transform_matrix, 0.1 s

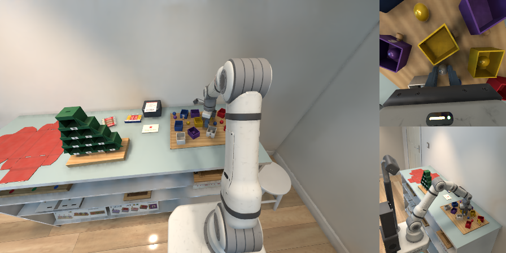R 594 -26 27, -1 0 -100, 88 -47 -1, 25. Base. Camera 6 142 584, 72 -7 -69, -9 -100 0
matrix: 0.471 0.882 -0.008 0.594 0.882 -0.471 0.001 -0.026 -0.003 -0.008 -1.000 0.027; gripper: 0.025
base: 0.000 0.000 0.000

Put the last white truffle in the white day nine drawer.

matrix: 0.471 0.882 -0.007 0.594 0.882 -0.471 0.001 -0.026 -0.002 -0.007 -1.000 0.030; gripper: 0.022
